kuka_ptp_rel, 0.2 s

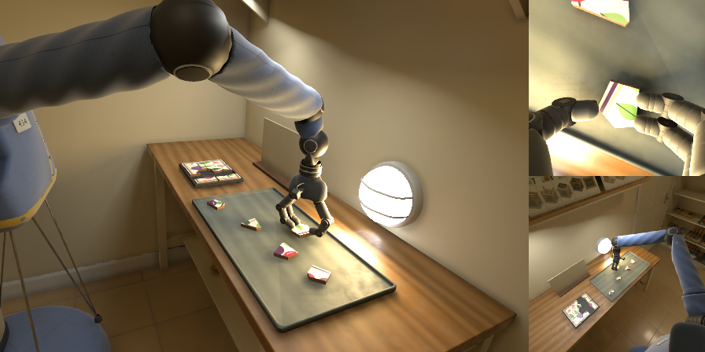R joints 112 33 -127 86 -67 19 16, 879 -298 19, 1 0 -100, -57 82 0, 41, tips 0 -32 159, 15 31 160, -15 32 160. Torso joints 516. Base. Camera 472 -1061 519, 32 87 -37, 95 -31 7

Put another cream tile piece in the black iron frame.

PTP_REL {A1 1.83, A2 -0.67, A3 -0.44, A4 0.70, A5 -0.32, A6 1.45, A7 -1.03}
GRIP(26.8)
